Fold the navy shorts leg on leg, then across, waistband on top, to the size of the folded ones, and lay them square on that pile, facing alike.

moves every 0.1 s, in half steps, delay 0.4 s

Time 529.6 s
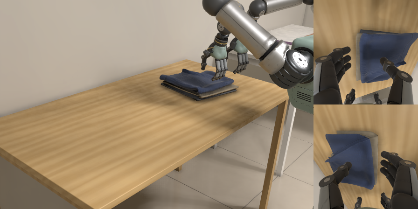C524 R600651723484597519563525426069t500457645i523544647m500544647r477544647e682560724 L569651695484597518437476574070t500544645i523456647m500456647r477456647e556559615

R493534507493500495500t500502500 L497532508494500497500t500499500i500501500
R495532507494500497500t500504500i500496500m500496500r500496500 L499532506495500494500t500496500i500503500m500503500r500503500
R496532504496500496500t500500501i500498500m500498500r500498500 L496530504497500494500t500500501i500502500m500502500r500502500
R498530502496498496500t500501500i500496500m500495500r500496500e480516498 L498528502496500496500i500500501m500501500r500501500
R498528500496498496500t500504500m500498500 L500526500496500498500t500495499i500503500m500503500r500503500
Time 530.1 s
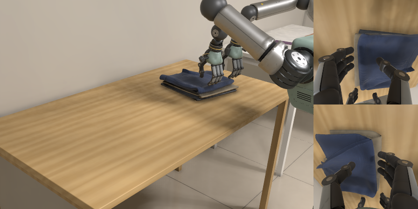C524 R597660726488598513564518425054t500466644i523537647m500537647r477537647e676566726 L567660698488598513436483575053t500534644i523464646m500464646r477464646e556565621

R500524500498500496500t500501500 L500526500496500496500t500498500i500502500m500501500r500501500
R500522500498500496500t500501500 L500522500t500499500i500501500m500500501r500500501
R500518500498500498500t500504500i500497500m500497500r500497500 L500518500498500498500t500495500i500503500m500503500r500503500
Rt500507498i500495499m500495499r500496499 Lt500491498i500505499m500505499r500505499
Rt500507499 L502502498t500491498m500506499r500506499
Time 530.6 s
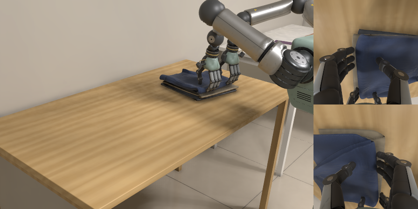C524 R596669728493599508565511425049t500466645i523534647m500533647r477534647e671571726 L566668699492599508435489575052t500534645i523465647m500465646r477465646e555570625

Rt500505499
Rt500503500i500499500m500498500r500498500 Lt500496500i500502500
R502502498t500501500 Lt500498500
Rm500499500 Lt500499501
hold
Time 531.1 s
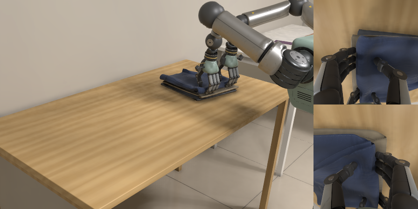C524 R596673728494600507565509424041t500471644i523530646m500530646r477531646e670574726 L566672700493600507435491576041t500528644i523470646m500469646r477469646e555573627

Rt500502500i500499500r500498500 Lt500497500r500501500
R500502500t500506499i500497500m500497500r500496500 L502502500t500494499i500502500m500503500r500503500e505498506
Rt500509498i500496499m500496499r500495499 L500502500t500492498i500504500m500504500r500504500
R500502502i500496499m500495499 L500502500t500491498m500504500r500504500
R498502502t500508498i500496499r500495499 L500502500t500492498i500504500m500504500r500504500
R498502502t500506499i500496500m500496500r500495500 L498502500t500493499i500504500m500504500
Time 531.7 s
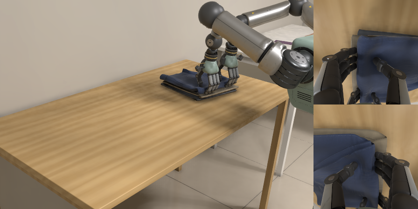C524 R596673728494600507565509424040t500471644i523529646m500529646r477530646e670574726 L566672700493600507435490575038t500527644i523472646m500471646r477471646e555573627

R498500502m500496500 L498502500500502500500t500493499r500504500
R498500502t500505500i500497500m500496500r500495500 L498500502i500504499m500504499r500504499
R498502502i500496500m500495500r500495500 L498500502t500494499i500504499m500505499r500504499
R498502502t500505499r500495499 L498502502t500495499i500504499r500504499
R498502504t500505499i500496499m500495499r500494499 L496502502t500495499i500504500r500504500
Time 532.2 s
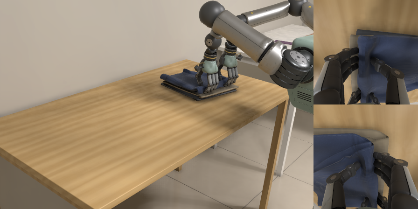C524 R595673729494600507565509425030t500478643i523525646m500526646r477527646e669574726 L565672700494600507435491576027t500520643i523476646m500475646r477475646e556572627

R498502504502502502500t500505499i500496499m500494499 L496502502m500504500
R498502504i500496499 L496502502502500500500i500504500r500504500
R498502504r500495499 L496502502t500496499m500505499
R496502502t500504499r500495499 L496502500t500496499i500504499r500504499
R498502502i500496499m500496499 L496502500t500496499i500504499r500504499
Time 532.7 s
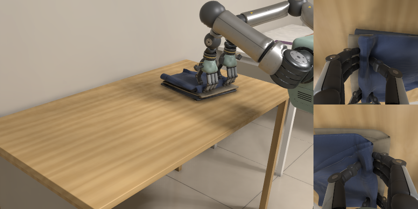C524 R594673730494600507565509424025t500481643i523523646m500524646r477524646e668574726 L565672701494600507436491576020t500516643i523478646m500478646r477478646e556572628

Ri500497500r500495499 Lm500504500
Rt500504499m500495499
Ri500498500r500494499 Li500504499
hold
Ri500498500 Lt500496500r500503500
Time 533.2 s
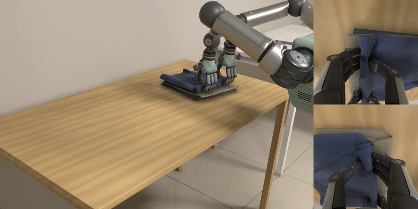C524 R594673730493600507564510424021t500483643i523520645m500522646r477523646e668574726 L564672702494600508436490576015t500514642i523480646m500481645r477481645e556572628

hold
Lt500496499
Rt500504499 Lt500495498i500505499m500504499
Lr500503499
hold
Lt500496499
hold
R502500500 L500502498500500502500
R502498498502500502500 L500500498502500504500
R504496498504500504500 L500498496502498504500
R504496496504500504500m500496499r500495499 L502496496502498504500i500504500
R506496495504500504500t500505499 L502496496504500504500m500504500r500503500
R506496495 L502496496504502504500
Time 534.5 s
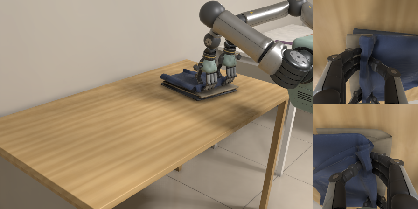C524 R594672730493599508565510424019t500483643i523518646m500521646r477522646e668574726 L564671702493599508436489576013t500513643i523482645m500482646r477483645e556572628

R505498493502502502500i500498500 L504498496502502504500t500495499r500503500
R507498493504504504500m500496500 L504498496502502504500t500495498i500503499m500504499
R507498493504504504500r500496500 L503498494504502504500i500504499r500503499
R507498493504502504500t500505499 L503498494504502504500t500494498m500504499
R507498491504502504500i500498499m500496499r500496499 L504498496504502504500
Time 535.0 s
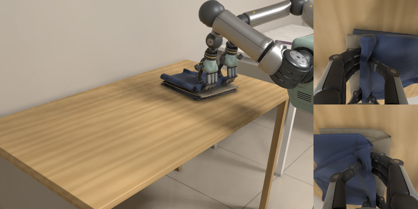C524 R594672729491599511564514425018t500484643i523518646m500520645r477520646e670573726 L564671702490599511436485575011t500512643i523484646m500483646r477484646e555571626

R509498491504504504500t500506499m500496499r500496499 L506498495504504504500
R507500493504504504500i500498499m500496499r500496499 L505498493504504504500
R507500491i500498500m500496499 L505498493504502504500m500504499r500503499
R507498493502502502500t500505498i500498500r500496499 L504498496504502502500
R507498493504502502500i500498500m500496499 L504498496502502502500
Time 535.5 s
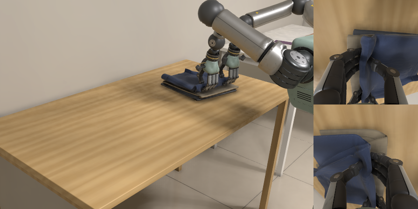C524 R596671728487598515562520424015t500485643i523516645m500518646r477518646e673572727 L565670701487598515438480576009t500511643i523486645m500484646r477485646e555570625

R504498496502502502500i500498500 L502498498502502502500
Rt500505499 L502498498
hold
Rm500497500r500497500
Ri500498500
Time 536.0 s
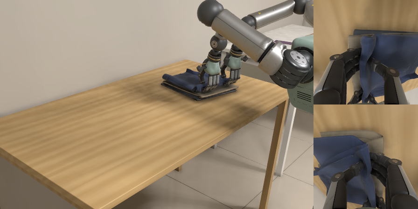C524 R597671726486597519559523423010t500487643i523514645m500515646r477515645e674572727 L565670700485597518440476577009t500511643i523486646m500484646r477486645e554570623

Rt500505498m500496499
R504500496504500502500m500495499r500496500 L504500498502500502500
R505500493507500505500t500506498i500498500 L506498495506500503500
R507498493509500507500r500496499 L505498493509500505500
R507498493509500507500 L505498493509500509500
R507500493511500509500t500507498i500498500m500495499 L505498493511500509500m500504499
R507500493511500509500i500498499r500497499 L505498493511500509500
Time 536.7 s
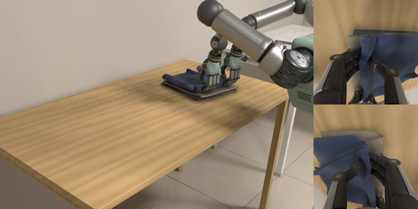C524 R597671726485597520559525423009t500488643i523512645m500515646r477514646e674571727 L566670700484597520441475577009t500511643i523486645m500484646r477486645e553570622

R507498491513500509500 L505500491511500509500
R507498491513500509500i500498499m500495498r500496499 L507500491511500509500
R507498491511500509500t500507497e497494494 L507498491511500509500e502496496
R507498493509500509500e497494494 L507498493511500507500i500503500e502494498
R507498493509500507500m500495498 L505496493509500507500
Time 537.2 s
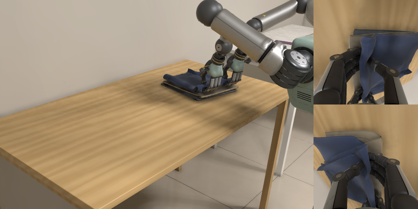C524 R598671725478593529557536426008t500489644i523511646m500514647r477513646e676571728 L567670699478593529443464574009t500511643i523486645m500485646r477486645e552569620

R505500493509500505500 L506498495509500505500
Lt500494498i500503499m500504499
L502498498r500503500
hold
hold
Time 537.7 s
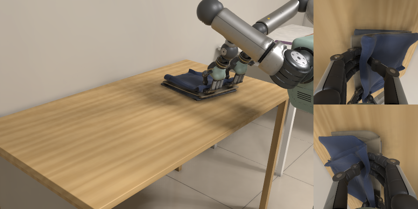C524 R600671723471588537554547430007t500489644i523511645m500513646r477511645e675569727 L568670697471588537446453570008t500511643i523486646m500485646r477486645e553568619

R504498498500500502500 L502498498500500502500m500505499
Rt500505498i500499500m500496499r500499500 L502498496t500497499i500502500m500504499r500502500
R504496500t500497500i500504501m500501500r500504501 L504498498500502502500t500504500i500497500m500499499r500497500
R502496500t500496501r500503501 L502496500t500506501i500498501m500499500r500498500
R500496500t500492501i500507501m500505500r500507501 L500496500502500502500t500509501i500494500m500496500r500494500
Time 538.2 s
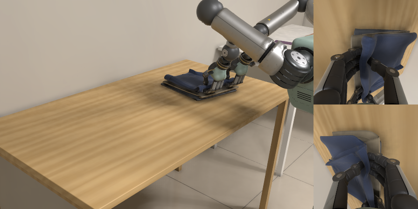C524 R600671723470587540553550432007t500489644i523511645m500513646r477511645e674569726 L568670697470587539447450569008t500511643i523487646m500485646r477487646e552568619

R500496500502502502500t500495501i500503501m500502500r500503501 L500494500i500498500m500499500r500498500
R500494500t500493500i500505500m500504500r500505500 Lt500507501i500495500m500496500r500495500
Rt500498500i500501500m500501500r500501500 L500496500t500503500i500498500m500498500r500498500
R500496500t500496500i500504500m500504500r500504500 L500496500t500505500i500495500m500495500r500495500
R502496500t500499500i500502500m500501500r500501500 L502494500502500502500t500502500i500498500m500498500r500498500
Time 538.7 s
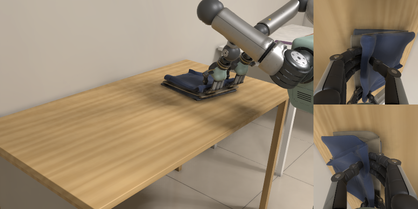C524 R600671723469586540553551432012t500485645i523514646m500515646r477515646e675569726 L568670697469586540448449569014t500516644i523484646m500484646r477484646e553568619

R502494500t500495500i500505500m500505500r500504500 L502494500t500505500i500495500m500495500r500495500
R500494500502500502500t500498500i500501500m500501500r500501500 Lt500502500i500498500m500498500r500498500
Rt500495500i500504500m500504500r500504500 L500496500t500505500i500495500m500495500r500495500
R500496500t500499500i500501500m500501500r500501500 L500496500t500502500i500499500m500499500r500499500
R502494500t500496500i500505500m500504500r500505500 L500494500502500502500t500505500i500496500m500496500r500496500
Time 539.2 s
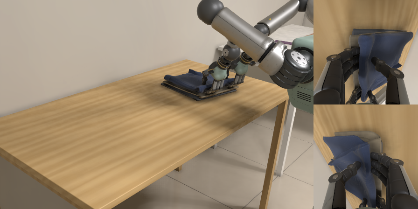C524 R600670723469586541552552432023t500479645i523519647m500520647r477520647e675568726 L568669697468585541448448568027t500523645i523479646m500479646r477479646e553567619

Rt500499500i500501500m500501500r500501500 Lt500502500i500499500m500499500r500499500
R504496496t500496500i500504500m500504500r500504500 L504496496500500500500t500505500i500495500m500495500r500495500
R505496493t500499500i500501500m500501500r500501500 L507494493t500501500i500498500m500498500r500498500
R507494491t500495500i500504500m500504500r500504500 L509494491t500504500i500495500m500495500r500495500
R507494493t500499500i500501500m500501500r500501500 L509496491498500498500t500501500i500499500m500499500r500499500
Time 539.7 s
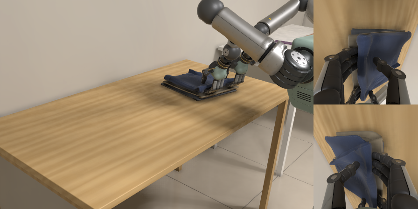C524 R600669724468585542551553432031t500475645i523524647m500524647r477524647e675568726 L568668698467585542449447567036t500528645i523474646m500474647r477474647e553567619

R507496493498500498500t500496500i500504500m500504500r500504500 L509496491t500505500i500496500m500496500r500496500
R509496493t500499500i500501500m500501500r500501500 L509494491t500502500i500499500m500499500r500499500
R509496491t500496500i500504500m500504500r500504500 L509494491t500505500i500496500m500496500r500496500
R507496491t500499500i500501500m500501500r500501500 L507496491t500502500i500499500m500499500r500499500
R507496491t500496500i500504500m500504500r500504500 L507496489498500498500t500505500i500496500m500496500r500496500
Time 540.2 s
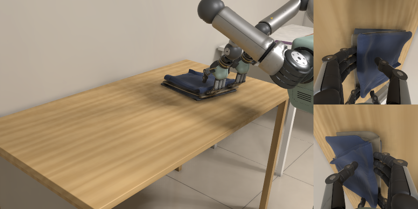C524 R601668722468585542551552432038t500472645i523527647m500527647r477527647e676567726 L569667696468586541448448568043t500531645i523470647m500470647r477470647e553566618

R507496491498500498500t500499500i500501500m500501500r500501500 L509496489t500501500i500499500m500499500r500499500
R507496491t500496500i500504500m500504500r500504500 L509496491t500504500i500495500m500495500r500495500
R507494493t500499500i500501500m500501500r500501500 L507494491t500501500i500498500m500498500r500498500
R508486495t500495500i500504500m500504500r500504500 L505488493498500498500t500505500i500495500m500495500r500495500
R506478497498500498500t500499500i500501500m500501500r500501500 L503478494t500502500i500499500m500499500r500499500
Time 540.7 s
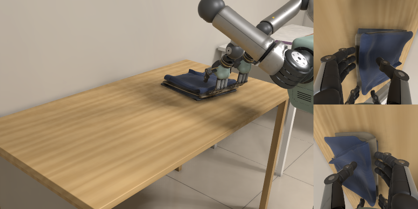C524 R603667720469586541552552432043t500469645i523530647m500530647r477530647e676566726 L571666694469586540448449568050t500535645i523467647m500467647r477467647e553565617

R508472497t500495500i500504500m500504500r500504500 L501472494498500498500t500505500i500496500m500496500r500496500
R508468499498500498500t500499500i500501500m500501500r500501500 L501468492t500502500i500499500m500499500r500499500
R510464499496500498500t500495500i500504500m500504500r500504500 L501466490498500498500t500505500i500495500m500496500r500495500
R510460499496500498500t500499500i500501500m500501500r500501500e524478495 L501462490496500498500t500501500i500499500m500499500r500499500e506478481
R510458499498500496500t500495500i500504500m500504500r500504500 L501460490496500498500t500504500i500495500m500495500r500495500e508476481
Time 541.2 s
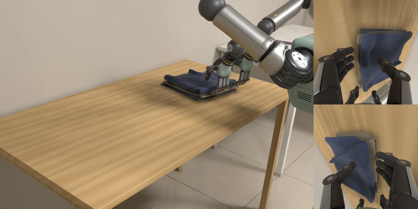C524 R604664719470587539552549431050t500465645i523533647m500533647r477533647e678564726 L572663692470587539447451569058t500539645i523463647m500463647r477463647e553563616

R512456499498500496500t500499500i500501500m500501500r500501500 L501456490496500498500t500501500i500499500m500498500r500499500
R512454497t500495500i500504500m500504500r500504500 L499456490t500505500i500495500m500495500r500495500
R510454497496500498500t500499500i500501500m500501500r500501500 L499456492498500496500t500502500i500499500m500499500r500499500
R512454499496500496500t500495500i500505500m500505500r500505500 L501456490496500496500t500505500i500496500m500496500r500496500
R512456499496500496500t500499500i500501500m500501500r500501500 L501456488t500502500i500499500m500499500r500499500
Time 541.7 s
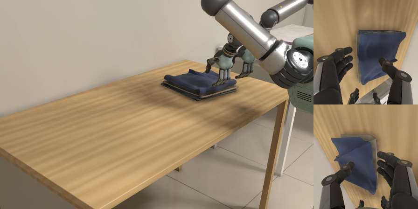C524 R606655719472588537553547429056t500462645i523536647m500536647r477536647e684559724 L572654690471588537447453571064t500542645i523460647m500460647r477460647e554558610

R512456499498500496500t500495500i500505500m500505500r500504500e522470481 L501456490496500498500t500505500i500496500m500496500r500496500
R512456499498500496500t500499500i500501500m500501500r500501500e521462472 L501458490496500496500t500501500i500499500m500499500r500499500
R510458497498500498500t500495500i500505500m500505500r500505500e520470480 L501458490t500504500i500495500m500495500r500495500
R508460499498500498500t500498500i500501500m500501500r500502500e519482488 L501460490498500498500t500501500i500498500m500498500r500498500
R508464499498500498500t500495500i500504500m500504500r500505500 L501464492496500498500t500505500i500495500m500495500r500495500
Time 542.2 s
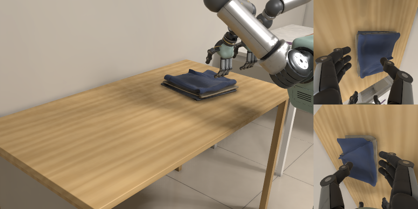C524 R610642719474591533555542428064t500458645i523540647m500540647r477540647e691554723 L572641687474590534445457572073t500546645i523456647m500456647r477456647e555553603

R510466499498500498500t500498500i500501500m500501500r500501500 L499470494496498498500t500502500i500499500m500499500r500499500
R508470499498500498500t500495500i500505500m500505500r500505500 L501472494t500505500i500496500m500496500r500496500
R506476497498500498500t500493500i500507500m500507500r500507500 L501476494498500498500t500505500i500495500m500495500r500495500e507488491
R504486498t500491500i500510500m500509500r500509500 L502486496t500505500
Ri500507500
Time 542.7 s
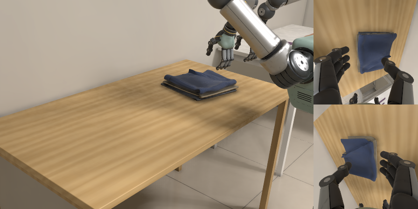C524 R612631719476592531556539427072t500454645i523544647m500544647r477544647e697547718 L572631684476592531444461573081t500550645i523451647m500451647r477451647e557550598

hold
hold
hold
Rm500501500
hold
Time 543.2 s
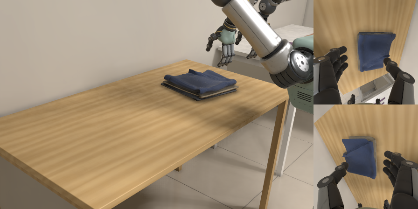C524 R613627718477593530556538426089t500446645i523553647m500553647r477553647e699545717 L572627684477593530444463574091t500555645i523446647m500446647r477446647e559547596

hold
hold
hold
hold
hold
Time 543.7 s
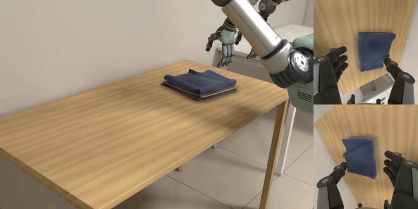C524 R613627718477593530556538426091t500445645i523554647m500554647r477554647e699545717 L572627684477593529444463574091t500555645i523446647m500446647r477446647e559547596

hold
hold
hold
hold
hold
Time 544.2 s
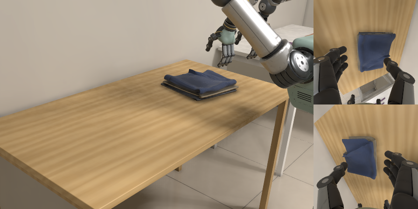C524 R613627719477593530556538426091t500445645i523554647m500554647r477554647e699545717 L572627684477593529444463574091t500555645i523446647m500446647r477446647e559547596

done
